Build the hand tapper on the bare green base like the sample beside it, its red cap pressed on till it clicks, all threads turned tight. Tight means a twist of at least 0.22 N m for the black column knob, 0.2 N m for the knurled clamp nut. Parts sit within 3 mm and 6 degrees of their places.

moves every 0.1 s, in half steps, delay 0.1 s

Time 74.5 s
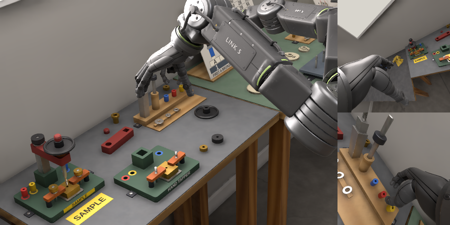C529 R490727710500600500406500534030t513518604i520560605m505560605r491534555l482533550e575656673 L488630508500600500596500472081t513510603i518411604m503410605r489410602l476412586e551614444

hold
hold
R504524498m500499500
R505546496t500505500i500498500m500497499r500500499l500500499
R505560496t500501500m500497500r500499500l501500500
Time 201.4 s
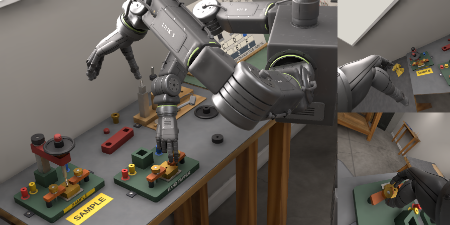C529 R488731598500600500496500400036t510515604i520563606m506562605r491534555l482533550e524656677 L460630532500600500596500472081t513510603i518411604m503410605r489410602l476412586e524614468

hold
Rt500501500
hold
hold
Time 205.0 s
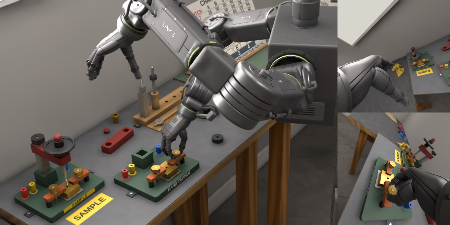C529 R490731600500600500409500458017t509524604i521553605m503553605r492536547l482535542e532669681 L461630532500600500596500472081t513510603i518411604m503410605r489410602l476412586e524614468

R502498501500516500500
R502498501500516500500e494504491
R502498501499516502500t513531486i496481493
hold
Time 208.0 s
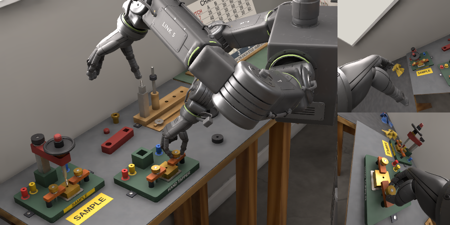C529 R489731600500600500401500487021t512521605i521555606m505553605r492536547l482535542e530674676 L461630532500600500596500472081t513510603i518411604m503410605r489410602l476412586e524614468

Rt501499500i500502500
R503500500t501495500i500506500m500506500r500500501l500500501
Rt500494500i499507500m501509500r500499503l500498504
Rt500496500m502508500r500497504l500499503
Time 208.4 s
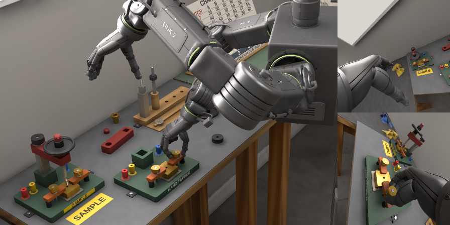C529 R489731600500600500401500487028t513518605i521559606m504558605r492536547l482535543e530674676 L461630532500600500596500472081t513510603i518411604m503410605r489410602l476412586e524614468

Rt500499500i499502500m501504500r500498505l501499505
Rm501500500r500499503
Rt500501500m500499500l500499503
R502494504t500499500i500502499m500501500r500500502
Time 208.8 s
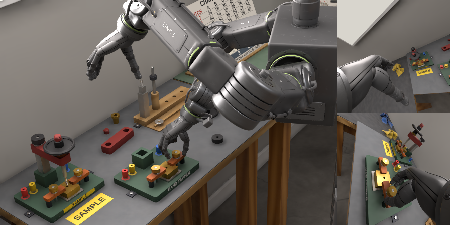C529 R489731600500600500401500487035t513515605i520563606m505563605r492534552l482533548e530674676 L461630532500600500596500472081t513510603i518411604m503410605r489410602l476412586e524614468

R499472512m500502500l500500501e490462510
R494450528499504502500l500500501e485426519
R483438562500518500500r500500502e489394534
R473438595500532500500e502378544
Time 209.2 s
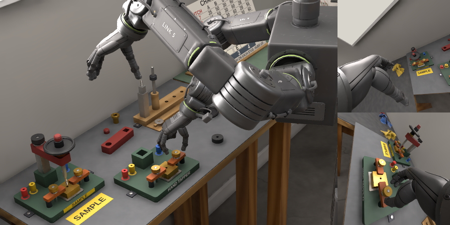C529 R489727602500600500401500488038t513515605i520565605m505565605r492534554l482533550e529670677 L461630532500600500596500472081t513510603i518411604m503410605r489410602l476412586e524614468

R465442619500540500500e522388554
R459444632500544500500e539412558
R457446638500542500500e552436557
R458446641500542500500
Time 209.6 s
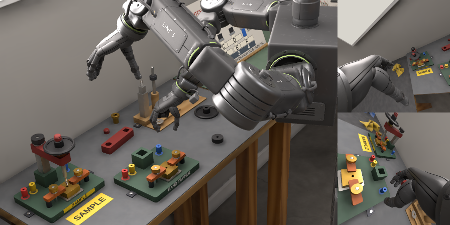C529 R483718620500600500400500509038t513515605i520565605m505565605r492534556l482533550e531653685 L461630532500600500596500472081t513510603i518411604m503410605r489410602l476412586e524614468

R458448641500542500500
R459448640500542500500
R459450640500542500500
R459448640502542501500e544474528
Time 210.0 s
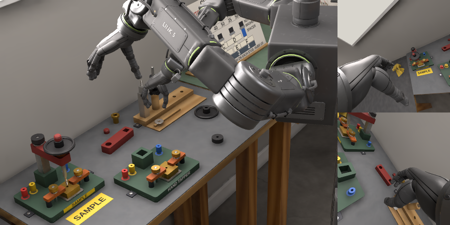C529 R476710642500600499405500531038t513515605i520565605m505565605r492534556l482533550e541646694 L461630532500600500596500472081t513510603i518411604m503410605r489410602l476412586e524614468

R459450640502542501500e536476522
R458450637503542500500e525476514
R461460626501542498500e512484507
R467470609500538500500e508488503
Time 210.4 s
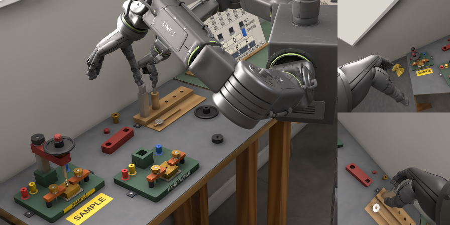C529 R469702664500600500415500552038t513515605i520565605m505565605r492534556l482533550e547643698 L461630532500600500596500472081t513510603i518411604m503410605r489410602l476412586e524614468

R477490583502528501500
R485506556
R493514530
R497516513
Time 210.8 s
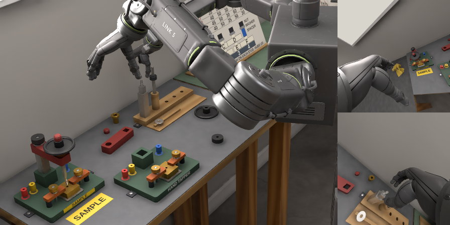C529 R464700677500600500423500564038t513515605i520565605m505565605r492534556l482533550e549641699 L461630532500600500596500472081t513510603i518411604m503410605r489410602l476412586e524614468

R502514504
hold
R503504500
hold
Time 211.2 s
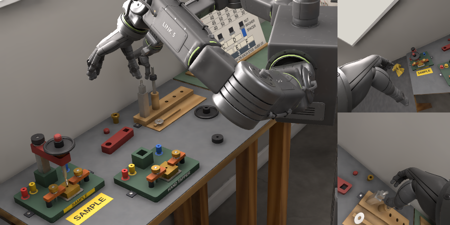C529 R464702678500600500424500564038t513515605i520565605m505565605r492534556l482533550e548643699 L461630532500600500596500472081t513510603i518411604m503410605r489410602l476412586e524614468

hold
R503504500
R503526500
R500554500t500502500i500498500m500497500
R500576500t500504499i499499500m500498499
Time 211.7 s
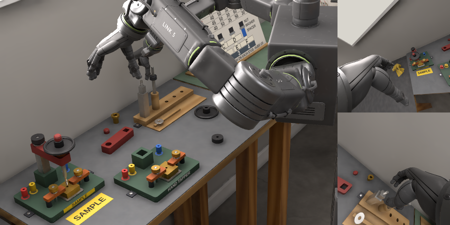C529 R464704678500600500423500564038t513515605i520565605m505565605r492534556l482533550e548643699 L461630532500600500596500472081t513510603i518411604m503410605r489410602l476412586e524614468

R502584501t501514498i499494500m500494499r500500498l501500499
R503574500t499500500i500500501m500500501r499500500l501500500
R503556500499498502500t500508499i500496500m500495500r500500499l500500499e492524494
R503532500t499494501i501500500m500501500r500500501l500500501e494512495
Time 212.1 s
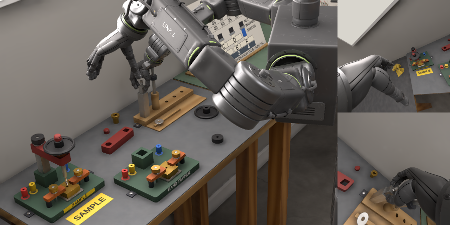C529 R464716678500600500424500564026t513523604i520561605m505560605r492534555l482533549e547649698 L461630532500600500596500472081t513510603i518411604m503410605r489410602l476412586e524614468

R503516500m500501500e497504498
R503506500500500500500t500494501i500501500
Rt500502500i500497500m500497500
Rt500505500i500495500m500495500
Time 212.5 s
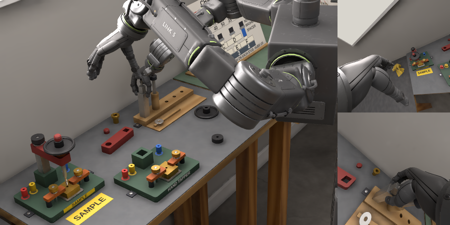C529 R464720678500600500423500564031t512517605i520561605m505561605r492534556l482533550e546650697 L461630532500600500596500472081t513510603i518411604m503410605r489410602l476412586e524614468

Rt500506500i500495500m500495500
Rt500505500i500495500m500495500
Rt501505499i499497499m500497499
Rt502519494i498491497m499492496r500500498l500500498
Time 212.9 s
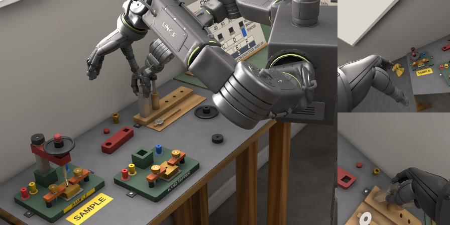C529 R464720678500600500423500564024t512521605i520557606m505557606r492534556l482533550e546650697 L461630532500600500596500472081t513510603i518411604m503410605r489410602l476412586e524614468

Rt503531487i498486495m499486494
Rt504533484i498483494m499484492r500500497l501500498
Rt504533485i498482494m500483493l501501498
R502496501r500500498
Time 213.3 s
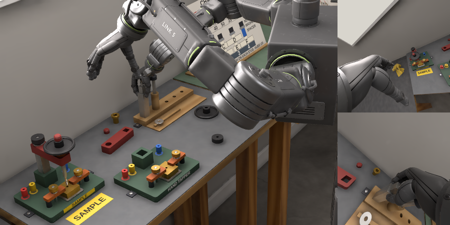C529 R464720678500600500423500564020t513524604i520556605m505556605r492534554l482533548e546650697 L461630532500600500596500472081t513510603i518411604m503410605r489410602l476412586e524614468

Rr500500498l500500498
Rt504533484r500500498l500500498
R501494498
R501476498r500500498l500500498
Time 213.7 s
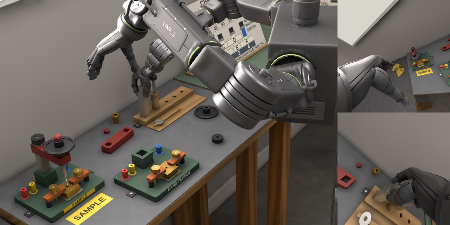C529 R464720678500600500423500564020t513523604i520556605m507556605r492534551l482533546e546650697 L461630532500600500596500472081t513510603i518411604m503410605r489410602l476412586e524614468

R504454498
R512430491500494500500
R526420479500488500500m497483492r500501498l500501499
R541426466500474500500
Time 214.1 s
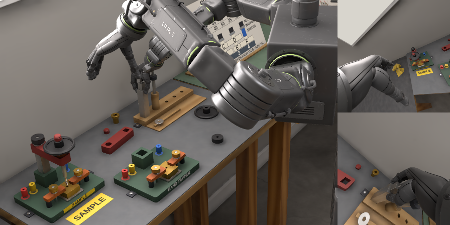C529 R464716678500600500423500564020t513524604i520556605m507556605r492533549l482533544e547649698 L460630533500600500596500472081t513510603i518411604m503410605r489410602l476412586e524614468

R551446453500464500500e541476522
R549466429500454500500e529482515 Le499496502
R542480409500450500500r499501499l500501499e511490506
R528486403500450500500e497488498
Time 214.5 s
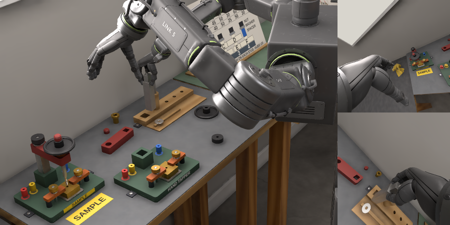C529 R471707672500600500413500550020t513524604i520556605m504556605r492534548l482534543e553645701 L461630532500600500596500472081t513510603i518411604m503410605r489410602l476412586e524614468

R515488411500450500500
R504488422498448499500
R499488429498448499500
R497486432497448500500
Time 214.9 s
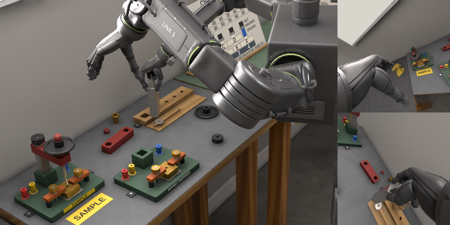C529 R474705657500600501403500524020t513524604i520556605m504556605r491535547l482535542e552643701 L461630532500600500596500472081t513510603i518411604m503410605r489410602l476412586e525614468

R493486430499448502500
R491486426499448502500
R488486420500448500500e463488479
R486484416500448500500e455484470
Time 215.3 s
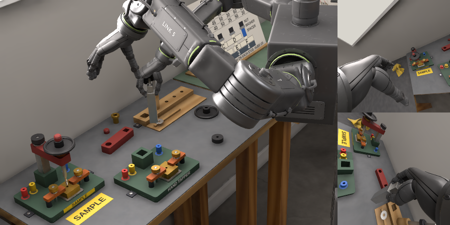C529 R472704646500600500400500496020t513524604i520556605m504556605r491535547l482535542e549643699 L461630532500600500596500472081t513510603i518411604m503410605r489410602l476412586e525614468

R483484414500448500500e451484468
R484484412499448502500t503532485r500501500e451490465
R482482411499448502500e448488460
R485484411499450502500e447490457
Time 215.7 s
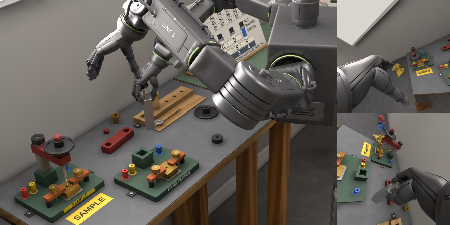C529 R469703633500600500405501468020t512524604i520556605m504556605r491535547l482535542e542641694 L460630532500600500596500472081t513510603i518411604m503410605r489410602l476412586e525614468

R484484412499450502500e448492456
R486486416499450502500e450498454
R487488422499450502500e451504452
R488492430499452502500e459508458
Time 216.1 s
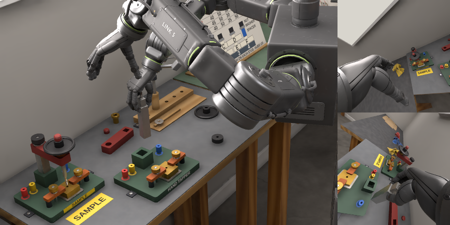C529 R466701619500600500418500443020t512524604i520556605m504556605r491536547l482535542e534639687 L461630532500600500596500472081t513510603i518411604m503410605r489410602l476412586e525614468

R489498442500458500500e464516462
R492506454500472500500e470516467
R494514465e475514471
R499518479e483510479
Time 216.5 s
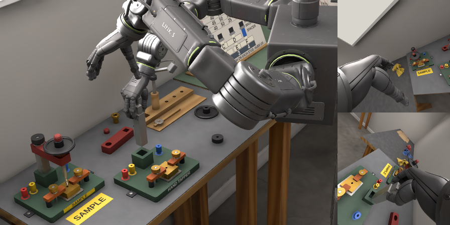C529 R464701609500600500434500425020t512524604i520556605m504556605r491536547l482535542e527641681 L460630532500600500596500472081t513510603i518411604m503410605r489410602l476412586e525614468

R500516490
R504508498
R504504501
hold
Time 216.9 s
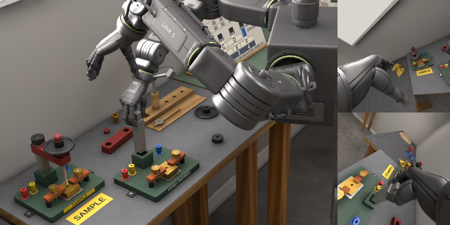C529 R463705606500600500435500424020t512524604i520556605m504556605r491536547l482535542e525643679 L460630532500600500596500472081t513510603i518411604m503410605r489410602l476412586e525614468

R504498501
hold
hold
hold
hold
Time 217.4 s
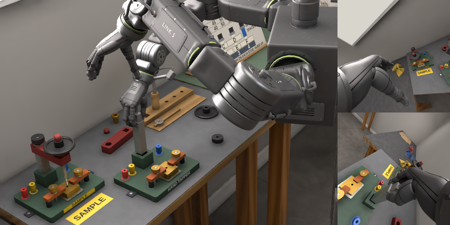C529 R463705606500600500435500424020t512524604i520556605m504556605r491536547l482535542e525643679 L460630532500600500596500472081t513510603i518411604m503410605r489410602l476412586e525614468

hold
hold
R504494501
Rt502532485
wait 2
R506494502499500502500
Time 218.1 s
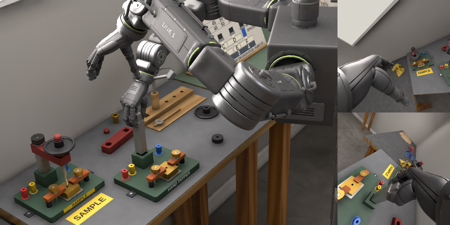C529 R464705606500600500435500424020t511524604i520556605m504556605r491536547l482535542e525643679 L460630532500600500596500472081t513510603i518411604m503410605r489410602l476412586e525614468

R508496503497498500500
R508498503
R505500504497498500500
R503500502
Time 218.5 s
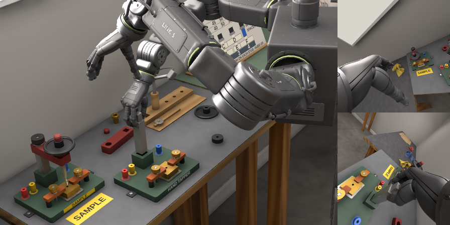C529 R464705606500600499436500423020t510524604i520556605m504556605r491536547l482535542e526643679 L460630532500600500596500472081t513510603i518411604m503410605r489410602l476412586e525614468

R503502502
R504504501
R504506501
R504506501
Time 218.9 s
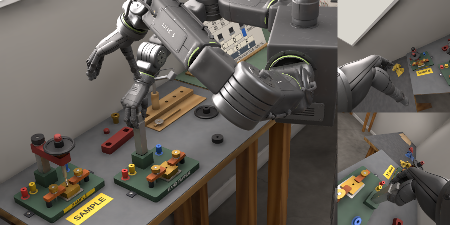C529 R464707606500600499436499423020t510524604i520556605m504556605r491536547l482535542e526644680 L460630532500600500596500472081t513510603i518411604m503410605r489410602l476412586e525614468

R504508501
R503512502t505532485i498482493m501482491
R503516502
R502516501
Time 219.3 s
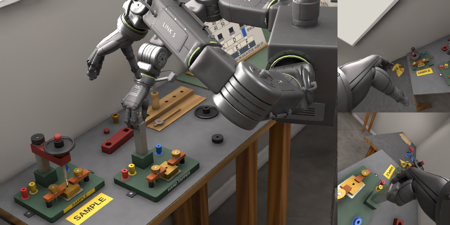C529 R464708606500600499436499423020t511524604i520556605m504556605r491536547l482535542e526645680 L461630532500600500596500472081t513510603i518411604m503410605r489410602l476412586e525614468

R503512500m498484493
R504510501
R504510501
R503510500
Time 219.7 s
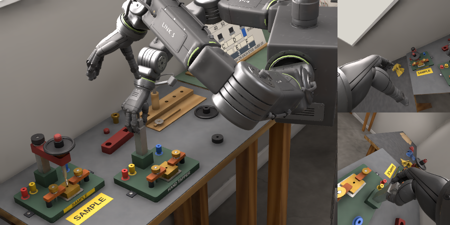C529 R464711606500600499436499423020t512523604i521556605m505556605r491536547l482535542e526647679 L460630532500600500596500472081t513510603i518411604m503410605r489410602l476412586e525614468

R503510500
R503510500
R504510501
R504510501
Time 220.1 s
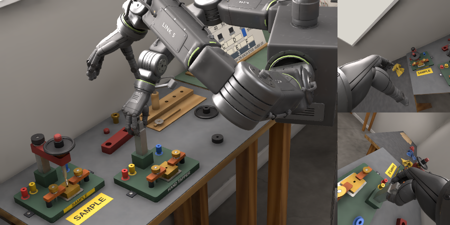C529 R464713606500600499436499423020t512523604i521556605m505556605r491536547l482535542e525648679 L461630532500600500596500472081t513510603i518411604m503410605r489410602l476412586e525614468

R504510501
R503510500
R503510500
R503508500
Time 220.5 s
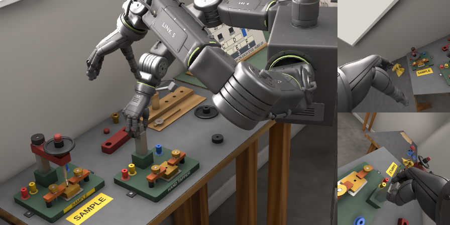C529 R464715606500600499436499423020t512523604i521556605m505556605r491536547l482535542e525649679 L461630532500600500596500472081t513510603i518411604m503410605r489410602l476412586e525614468

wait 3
R504502501t503526490i497486495m500487494
Rt501509498i499495499m500495499
Rt500499500i501500500m500501500
Rt500499500i501501500m500501500
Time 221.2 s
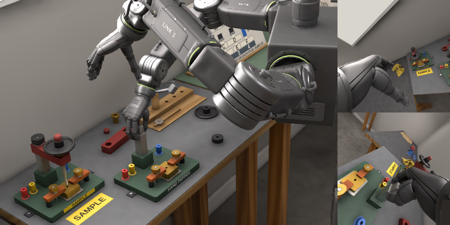C529 R464717606500600499436499423021t512523604i520556605m505556605r491536547l482535542e525650678 L461630532500600500596500472081t513510603i518411604m503410605r489410602l476412586e525614468

Rt500499500i500502500m500502500
Rt500499500i500502500m500502500
Rt501494500i500506500m500506500r500499501l500499501
Rl501498502
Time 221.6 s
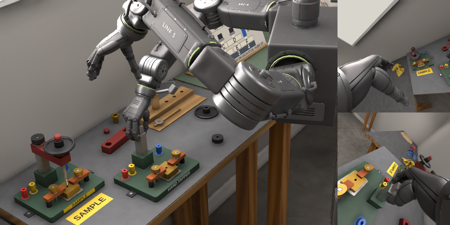C529 R464717606500600499436499423026t511520605i521558605m505559605r491536547l482535542e525650678 L461630532500600500596500472081t513510603i518411604m503410605r489410602l476412586e525614468

Rt501496500i499503500m500503500r500499505l500499503
Rr500499504l501498504
R502494501l500499505
R502474501t500501500r500499503
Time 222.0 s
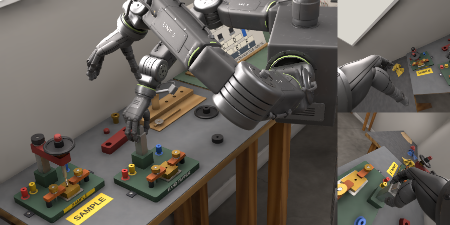C529 R464717606500600499436499423035t512515605i520563605m505563605r491534551l482533546e525650678 L461630532500600500596500472081t513510603i518411604m503410605r489410602l476412586e525614468

R502448501m501499500e500468503
R504426501l501500501
R502416504500502500500t500497500i500503500m500502500r500500502
R496432515500508500500t500492500i500508500m500508500
